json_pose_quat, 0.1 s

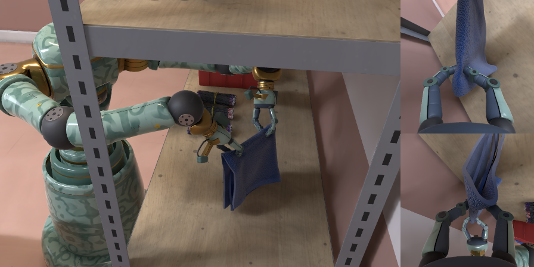R 568 153 812, 26 59 -77, -90 -14 -41, 4, tips 0 2 94, 0 17 94. L 537 250 805, 42 -41 -81, -90 -14 -40, 3, tips 0 -1 93, 0 -15 95. Camera 1021 -281 1341, -64 47 -61, 59 80 -1
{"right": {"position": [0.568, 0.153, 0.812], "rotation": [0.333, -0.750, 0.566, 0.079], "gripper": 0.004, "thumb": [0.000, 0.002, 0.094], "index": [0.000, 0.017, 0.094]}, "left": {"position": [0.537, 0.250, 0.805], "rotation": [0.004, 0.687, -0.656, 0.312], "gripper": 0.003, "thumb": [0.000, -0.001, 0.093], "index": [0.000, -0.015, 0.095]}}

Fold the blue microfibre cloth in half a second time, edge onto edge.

{"right": {"position": [0.564, 0.152, 0.801], "rotation": [0.328, -0.751, 0.568, 0.080], "gripper": 0.000, "thumb": [0.000, 0.027, 0.066], "index": [0.000, -0.023, 0.060]}, "left": {"position": [0.532, 0.249, 0.796], "rotation": [0.005, 0.689, -0.657, 0.308], "gripper": 0.000, "thumb": [0.000, -0.026, 0.067], "index": [0.000, 0.023, 0.060]}}
